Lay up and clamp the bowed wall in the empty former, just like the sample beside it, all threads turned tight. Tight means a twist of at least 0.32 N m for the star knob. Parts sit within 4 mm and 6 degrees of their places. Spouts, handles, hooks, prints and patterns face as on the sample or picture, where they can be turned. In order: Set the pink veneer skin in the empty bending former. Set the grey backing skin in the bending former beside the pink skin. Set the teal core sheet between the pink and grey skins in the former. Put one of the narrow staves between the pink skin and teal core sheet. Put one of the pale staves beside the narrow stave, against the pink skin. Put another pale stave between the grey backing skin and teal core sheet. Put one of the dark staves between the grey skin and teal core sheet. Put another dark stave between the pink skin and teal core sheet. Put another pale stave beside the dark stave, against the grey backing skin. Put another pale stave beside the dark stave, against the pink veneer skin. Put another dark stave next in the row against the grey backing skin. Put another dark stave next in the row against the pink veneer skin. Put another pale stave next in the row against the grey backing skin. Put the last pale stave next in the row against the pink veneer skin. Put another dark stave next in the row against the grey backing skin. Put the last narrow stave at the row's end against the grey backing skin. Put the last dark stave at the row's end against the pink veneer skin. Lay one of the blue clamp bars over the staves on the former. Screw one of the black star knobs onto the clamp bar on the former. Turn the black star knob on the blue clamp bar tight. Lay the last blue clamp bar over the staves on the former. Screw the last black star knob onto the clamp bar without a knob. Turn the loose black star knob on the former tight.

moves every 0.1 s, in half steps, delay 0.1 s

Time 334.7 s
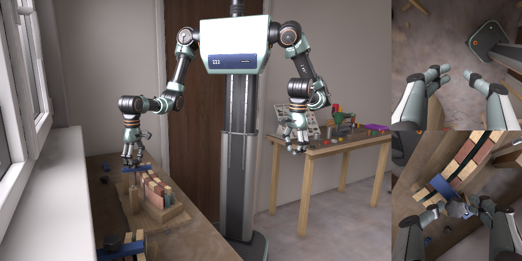C514 R438590480501600500467500406044t500469645i512530646m488530647e469537552 L592574469500600501468499595023t500521645i512481646m488481646e640533530

R493454512500502500500t500502500i500498501m500497500
R485458523500506500500t500508498i500494499m500493498
R467474546500512500500t500498500i500500501m500501500
R450496569500518502500
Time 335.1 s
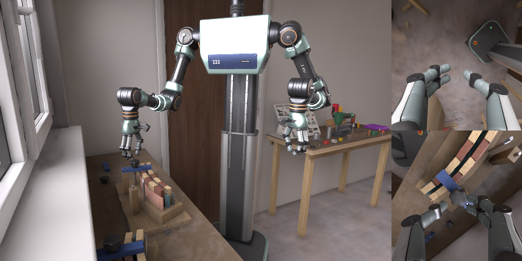C514 R435582482501600500464500407033t500475644i512526646m488525646e467537554 L592574469500600501468499595023t500521645i512481646m488481646e640533530

R433522590498524502500i500502501
R424540602498528500500
R417552611498532500500
R417554609498532502500
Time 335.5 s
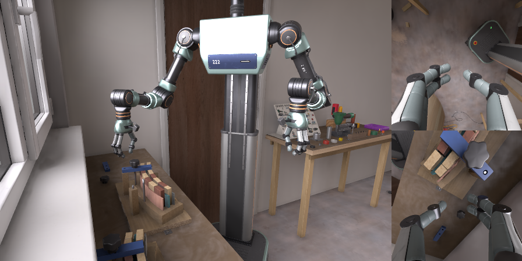C514 R421587501500600499448499414038t500472645i512527647m488527646e455535571 L592574470500600501468499595023t500521645i512481646m488481646e640533530

R420556607498530502500
R420556607498530502500
R422554606498528502500
R422554606498528502500
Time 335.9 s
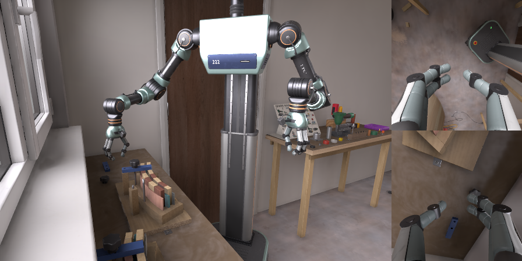C514 R404599522498600498431498428039t500472645i512527647m488527646e443526591 L592574470500600501467499595023t500521645i512481646m488481646e640533530

R420556607498530502500
R422554606498530502500
R426550602500528502500
R435544590500524502500
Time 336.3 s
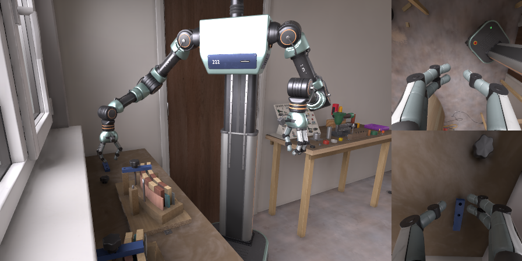C514 R387611544497600497417496444039t500472645i512527647m488527646e438518599 L592574470500600501467499595023t500521645i512481646m488481646e640533530

R454532563500518504500
R472520540500512504500
R489508519
hold
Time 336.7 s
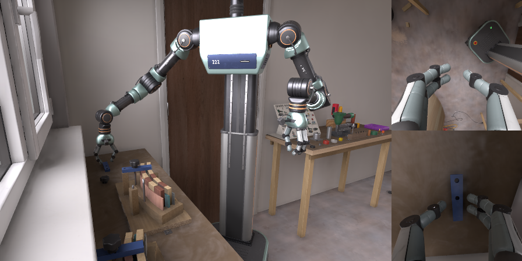C514 R378617556496600498411495454039t500472645i512527647m488527646e436517598 L592574470500600501468499595023t500521645i512481646m488481646e640533530

R502498500500500500500
hold
hold
hold
hold
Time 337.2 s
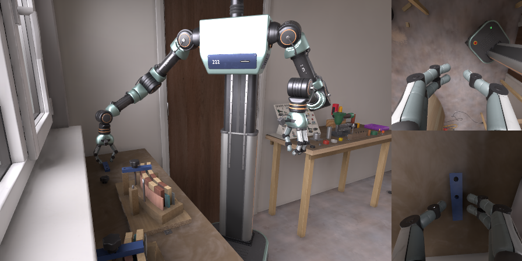C514 R378617556496600498411495454039t500472645i512527647m488527646e436518597 L592574470500600501468499595023t500521645i512481646m488481646e640533530

hold
R504496502
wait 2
R502498500
hold
R500502500
R498506502
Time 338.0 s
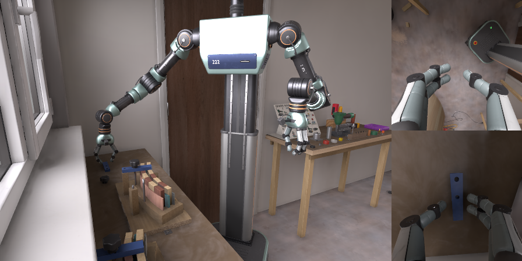C514 R378617556496600498411495454039t500472645i512527647m488527646e436517598 L592574470500600501467499595023t500521645i512481646m488481646e640533530

R498510502
R498514504500502500500
R498514504
R498516502
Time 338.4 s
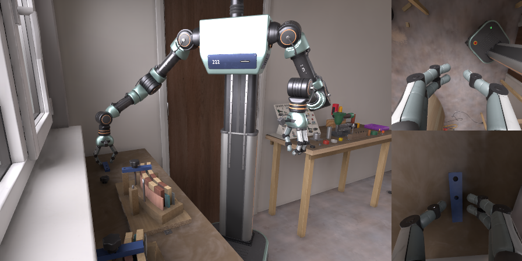C514 R378619556496600498411495455039t500472645i512527647m488527646e437519595 L592574470500600501467499595023t500521645i512481646m488481646e640533530

R500518502t500501500i500498499m500499500
R502518500t500506499i500494498m500495499
R502514502t500501500i500498499m500499500
Rt500507499i500494499m500495499
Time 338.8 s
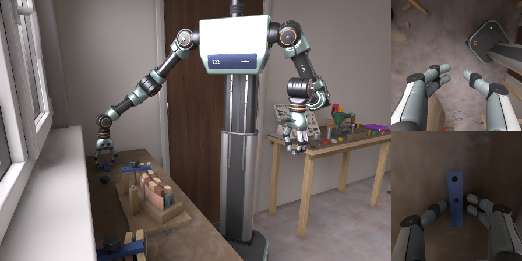C514 R377623557496600498411495455036t500473645i512525646m488526646e437521591 L592574470500600501468499595023t500521645i512481646m488481646e640533530

Rt500500501i500501501m500500501
Rt500505500i500497500m500496500
Rt500509498i500493499m500493499
Rt500515495i500488497m500487497
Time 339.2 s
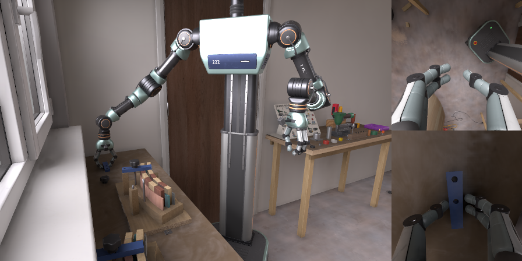C514 R377624557496600498411495455029t500477645i512523646m488524646e437521590 L592574470500600501468499595023t500521645i512481646m488481646e640533530

R502498500t500515495i500488497m500488497
Rt500514495i500488497m500488497
hold
Ri500488496
hold
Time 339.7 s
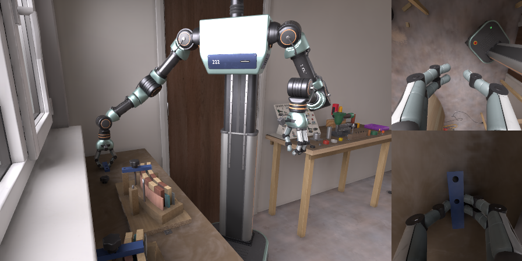C514 R377624557496600498411495455020t500481644i512519646m488519646e437521590 L592574470500600501468499595023t500521645i512481646m488481646e640533530

Rt500515494
hold
R502490500
R506476496500502502500
R515462483500508502500
R528452464500516500500
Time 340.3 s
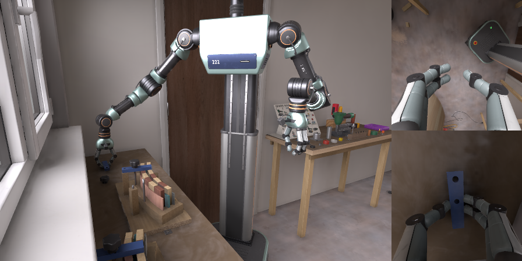C514 R378622556495600498410494456020t500481644i512519646m488519646e437521592 L592574469500600501468499595023t500521645i512481646m488481646e640533530

R546446437500524500500
R563440414500532500500
R574438400500538500500
R576438394500542500500
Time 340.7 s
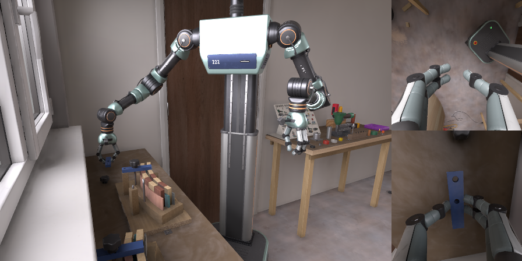C514 R388611542495600499404494473020t500481644i512519646m488519646e438519597 L592574470500600500468499595023t500521645i512481646m488481646e640533530

R576438394498542500500
R576438394498540500500
R576438394498540500500
R574438396500542498500
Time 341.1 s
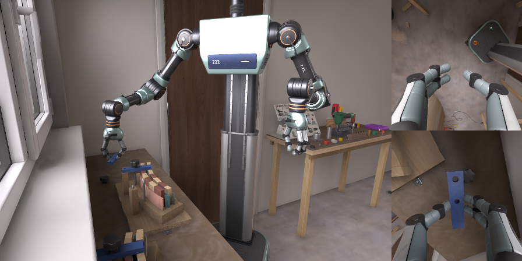C514 R403599520494600500400494502020t500481644i512519646m488519646e443526591 L592574470500600501468499595023t500521645i512481646m488481646e640533530

R576438396500542498500
R578436392500542500500
R578444392500540500500
R574450394500540500500
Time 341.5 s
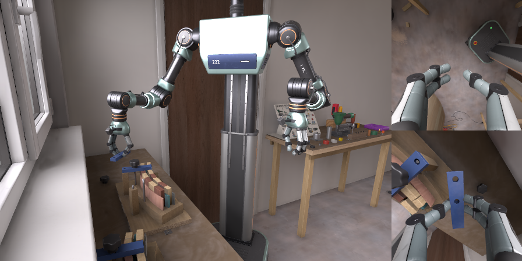C514 R419586498495600502405494531020t500481644i512519646m488519646e453534572 L592574469500600500468499595023t500521645i512481646m488481646e640533530

R576466392500542500500
R581482391500542500500
R583498389500542500500
R583506385498544500500
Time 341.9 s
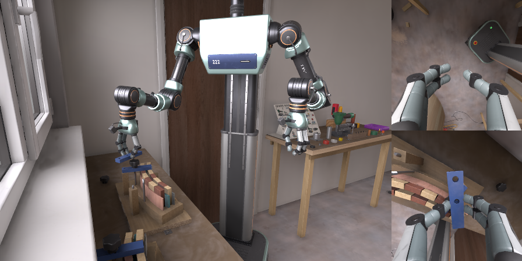C514 R435581476496600504418495557020t500481644i512519646m488519646e467535548 L592574469500600501468499595023t500521645i512481646m488481646e640533530

R579514388498544500500
R572520398498540500500
R557524423498530502500
R537522450498520502500
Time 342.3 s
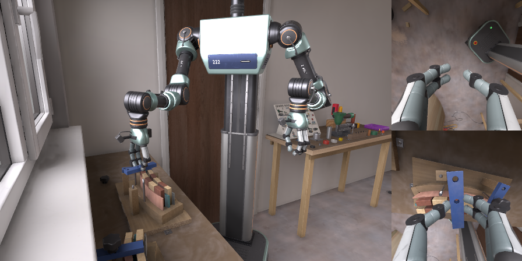C514 R450585453497600505438494578020t500481644i512519646m488519646e478527528 L592574469500600501467499595023t500521645i512481646m488481646e640533530

R519516477498510500500
hold
hold
R498498504
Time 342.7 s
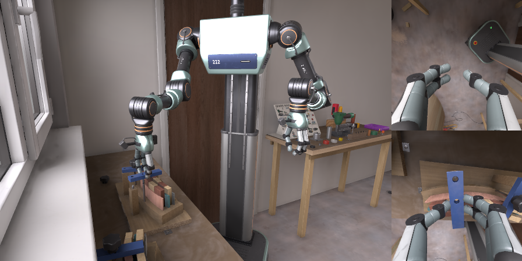C514 R454588448497600504443495582020t500481644i512519646m488519646e480522522 L592574469500600501467499595023t500521645i512481646m488481646e640533530

hold
R500500502502502498500
R500504500504502496500
R500506500504502496500
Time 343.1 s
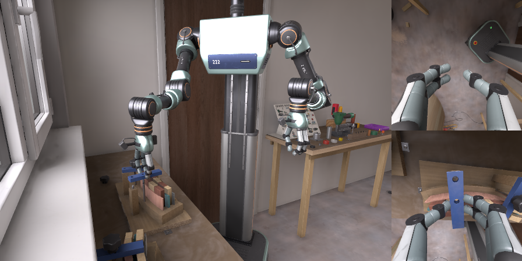C514 R454588448498600505444494583020t500481644i512519646m488519646e480522521 L592574469500600501468499595023t500521645i512481646m488481646e640533530

R500504502
R500504502
R500506502t500514495m500488496
R500508504
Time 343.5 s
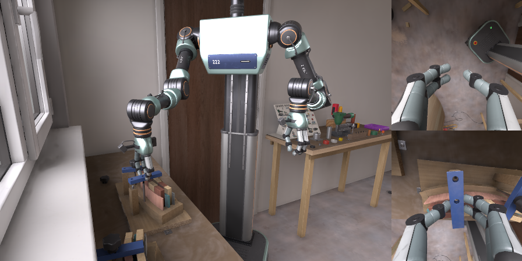C514 R454590448499600507444494583020t500481644i512519646m488519646e478520520 L592574469500600501467499595023t500521645i512481646m488481646e640533530

R500508504
R500510502
R500508502498498500500
R500506504500494500500
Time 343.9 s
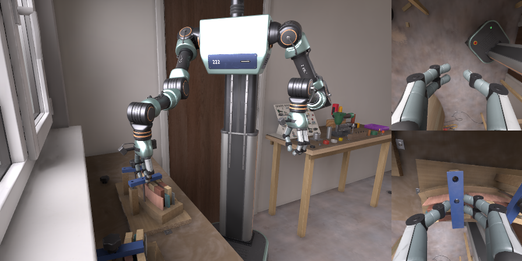C514 R454592448499600507444494583020t500481644i512519646m488519646e478520519 L592574469500600501468499595023t500521645i512481646m488481646e640533530

R500504504500498500500
R500502500500508500500
R500504502
R500504502500500500500
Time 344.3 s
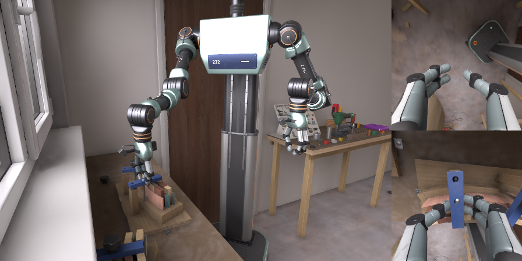C514 R454593448499600507445494584020t500481644i512519646m488519646e478519519 L592574469500600501468499595023t500521645i512481646m488481646e640533530

R500506504
R500506502
R500506502
hold
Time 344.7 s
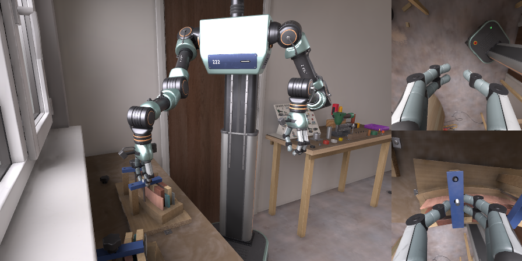C514 R454595448499600507444494583020t500481644i512519646m488519646e477519519 L592574469500600501468499595023t500521645i512481646m488481646e640533530

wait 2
Rt500511496i500491497m500491497
Rt500504499i500497499m500497499
Rt500499500i500501500m500501500
Rt500498500i500502500m500502500
Rt500497500i500502500m500502500
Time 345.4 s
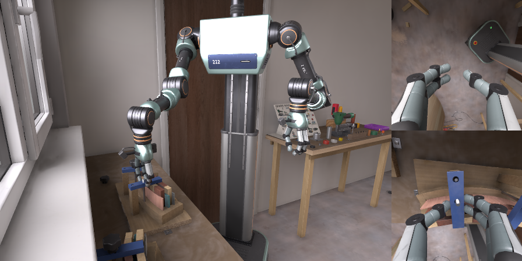C514 R454595448499600507444494583023t500480645i512520646m488520646e477518518 L592574469500600501467499595023t500521645i512481646m488481646e640533530

R500500504
Ri500501500m500501500
Rt500498500i500501500m500501500
Ri500501500m500502500
Ri500501500
Rt500498500i500501500
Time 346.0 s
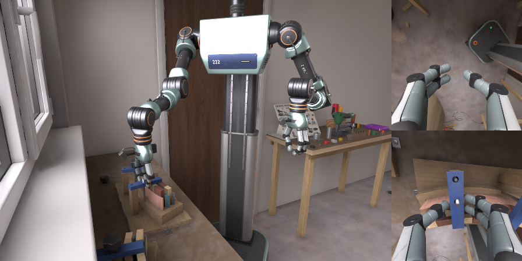C514 R454596448499600507444494583029t500477645i512523646m488523646e477519518 L592574469500600501467499595023t500521645i512481646m488481646e640533530

Rt500499501
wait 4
R498498504
hold
hold
hold
R500484504t500491500i500509500m500508500
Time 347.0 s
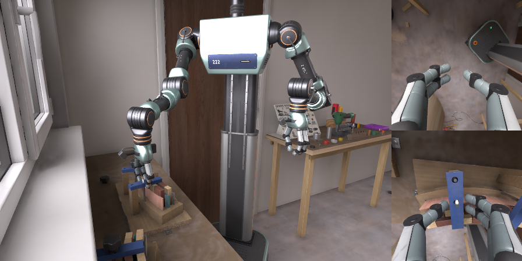C514 R454596448499600507444494583031t500476646i512523646m488524646e477519518 L592574469500600501468499595023t500521645i512481646m488481646e640533530

R500468506500498500500
R495454510498492500500m500507500
R487452517500484500500
R468460534500468500500
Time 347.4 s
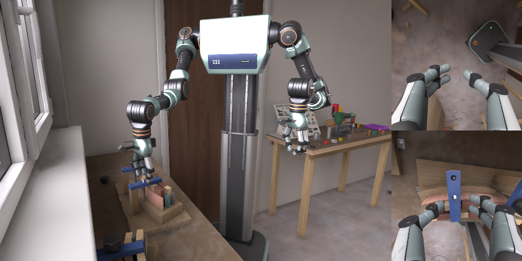C514 R453589449499600506442494581047t500467646i512531646m488531647e478521520 L592574469500600501467499595023t500521645i512481646m488481646e640533530

R451472553500450500500
R434482572498430498500
R419480585498414498500
R412482595498406498500
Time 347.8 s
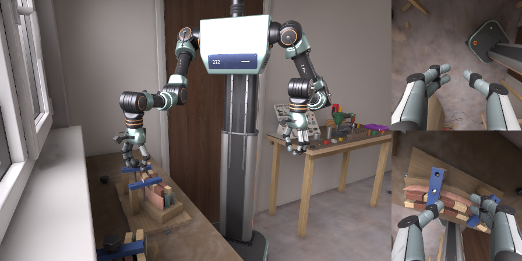C514 R442584460497600504415495552048t500467646i512532646m488532647e475527529 L592574469499600501468499595023t500521645i512481646m488481646e640533530

R412484593500404498500
R417494589500408498500
R423504582500414498500
R427526576500420498500
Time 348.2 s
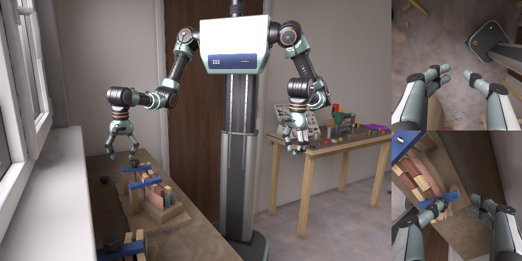C514 R424582478497600501401497489048t500467646i512532646m488532647e462533547 L592574470500600501468499595023t500521645i512481646m488481646e640533530

R434546568500428498500
R434566570502428498500
R434574572502426498500
R430578574500424498500
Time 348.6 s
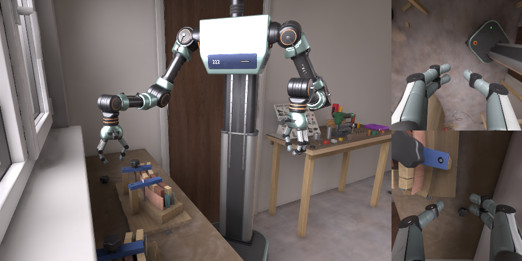C514 R410592493498600500420498440048t500467646i512532646m488532647e452532560 L592574470500600501467499595023t500521645i512481646m488481646e640533530

R432576574500424498500
R434572570500428498500
R444564561500436498500
R459544542500454500500
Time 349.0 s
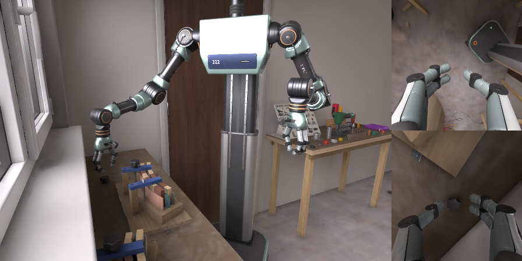C514 R396608507500600500459500409048t500467646i512532646m488532647e445529567 L592574470500600500467499595023t500521645i512481646m488481646e640533530

R474526527500470502500
R489510513500486502500
hold
hold
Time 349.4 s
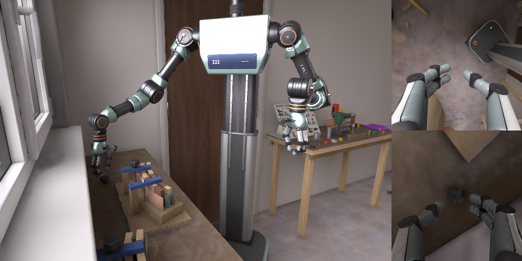C514 R391613512500600500476500403048t500467646i512532646m488532647e443527566 L592574469500600501468499595023t500521645i512481646m488481646e640533530

R502498502500500500500
hold
R502498500
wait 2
R504496500
hold
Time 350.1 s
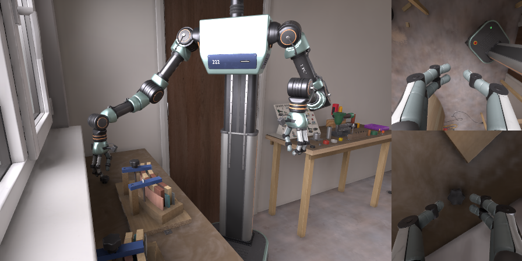C514 R391613512500600500476500403048t500467646i512532646m488532647e443527566 L592574470500600501468499595023t500521645i512481646m488481646e640533530

R504498500
hold
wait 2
R502504502500498500500
R502514502
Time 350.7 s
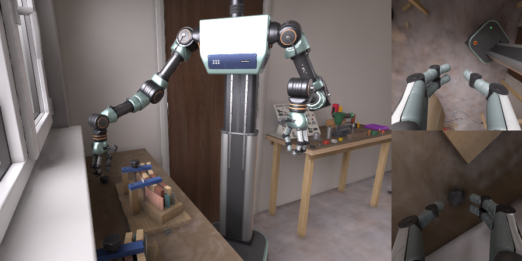C514 R392613511500600500476500403048t500467646i512532646m488532647e443527566 L592574470500600501468499595023t500521645i512481646m488481646e640533530

R502528500
R500534500t500501500
R500530500t500506499i500497500m500496500
R502520500t500502500i500498500m500498500
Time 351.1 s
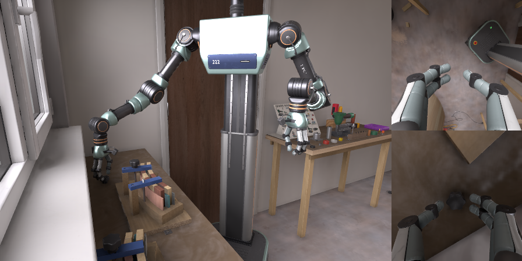C514 R392619511500600500477500403048t500467646i512532646m488532647e444527562 L592574470500600500467499595023t500521645i512481646m488481646e640533530

R502508502t500507498i500495499m500495499
Rt500499500i500499500m500501500
Rm500501500
R502498502t500502501i500497501m500497501
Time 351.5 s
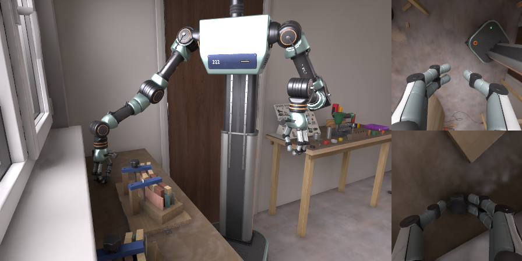C514 R392621511500600500477500403039t500472645i512529646m488528646e444527560 L592574469500600501467499595023t500521645i512481646m488481646e640533530

hold
Rt500504500i500496500m500495500
Rt500505500i500495500m500494500
Rt500505500i500495500m500494500
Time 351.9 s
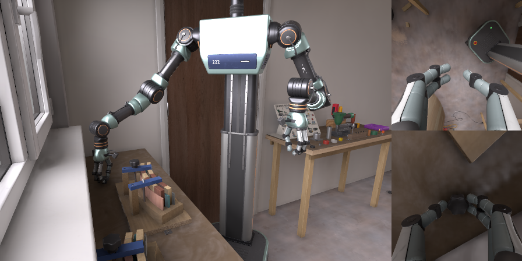C514 R392622511500600500477500403035t500474645i512526647m488526647e444527560 L592574470500600501468499595023t500521645i512481646m488481646e640533530

Rt500500501i500495500m500499500
Rt500501499i500499499m500498499
Rt500512496i500493498m500491497
Rt500522492i500486496m500484495
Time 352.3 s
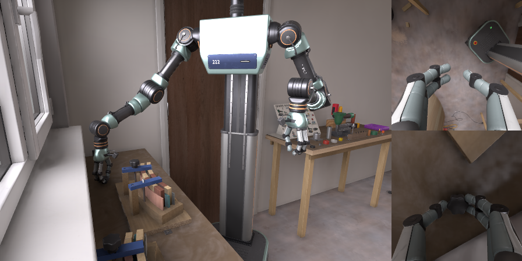C514 R392621511500600500477500403032t500474646i512523647m488524647e444527560 L592574470500600501467499595023t500521645i512481646m488481646e640533530

Rt500520493i500486496
Rm500484495
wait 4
R500498502
hold
hold
hold
R502482500500496500500
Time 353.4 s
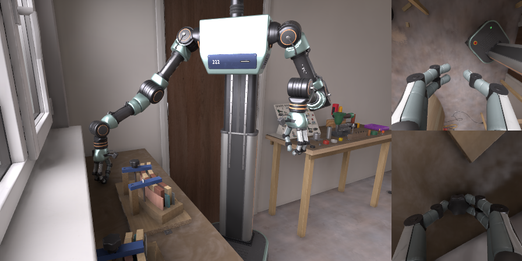C514 R392622512500600500477500403029t500477645i512522646m488523647e444527560 L592574470500600501467499595023t500521645i512481646m488481646e640533530

R506468496500492500500
R517452485500480500500
R532442472500464500500
R547430455500442500500
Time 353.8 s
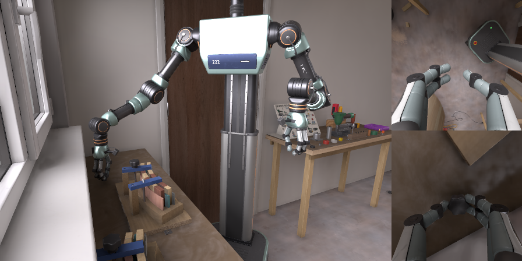C514 R393616510500600500484500401029t500477645i512522646m488523647e444528563 L592574470500600501467499595023t500521645i512481646m488481646e640533530

R558424441500426500500t500521492i500484495m500482494
R562422434500420500500t500523490i500482493m500480493
R564420432500418500500t500526489i500480493m500478492
R566420434502418500500
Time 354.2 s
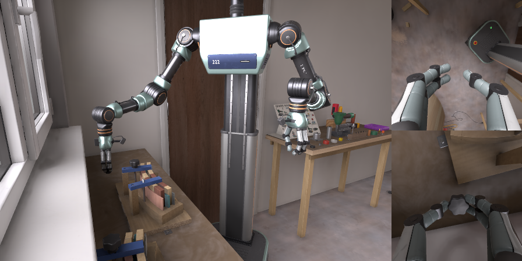C514 R403602499500600500530500405028t500477645i512522646m488523647e448530564 L592574470500600501468499595023t500521645i512481646m488481646e640533530

R564422436502418500500t500525489
R564424434500416498500
R564430434500416498500
R568446428500410500500
